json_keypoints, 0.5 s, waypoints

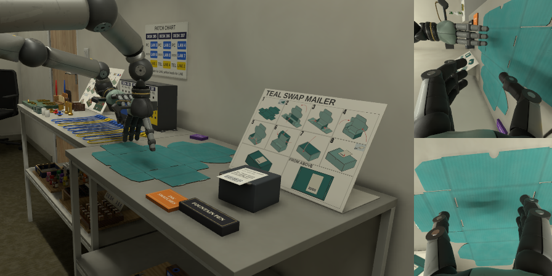R 637 -25 81, 0 0 -100, 1 100 0, 126, tips 0 -75 145, 23 74 147, 0 74 147, -23 74 147. L 696 198 135, 0 -94 -35, 1 35 -94, 60, tips 0 40 145, 23 -38 147, 0 -38 147, -23 -38 147. Base. Camera 82 -1060 367, 61 76 -22, 78 -62 4
{"right": {"points": [636.1, -25.9, 201.1, 636.2, -98.4, 80.8, 637.1, 47.7, 81.5], "thumb": [0.0, -75.3, 145.1], "index": [23.0, 74.1, 146.5], "middle": [0.0, 74.1, 146.5], "ring": [-23.0, 74.2, 146.5]}, "left": {"points": [696.3, 310.7, 177.4, 696.7, 212.3, 97.9, 695.8, 184.4, 172.7], "thumb": [0.0, 40.0, 144.9], "index": [23.0, -37.5, 146.8], "middle": [0.0, -37.5, 146.8], "ring": [-23.0, -37.5, 146.8]}, "base": [0.0, 0.0, 0.000]}

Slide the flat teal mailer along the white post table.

{"right": {"points": [637.4, -25.9, 148.0, 637.6, -98.4, 27.7, 638.5, 47.7, 28.4], "index": [23.0, 73.6, 146.8], "middle": [0.0, 73.6, 146.8], "ring": [-23.0, 73.6, 146.8]}, "left": {"points": [698.2, 309.1, 131.8, 698.6, 210.7, 52.4, 697.8, 182.8, 126.8], "thumb": [0.0, 39.5, 144.8], "index": [23.0, -37.5, 146.9], "middle": [0.0, -37.5, 146.9], "ring": [-23.0, -37.5, 146.9]}, "base": [-0.1, 0.1, 0.000]}
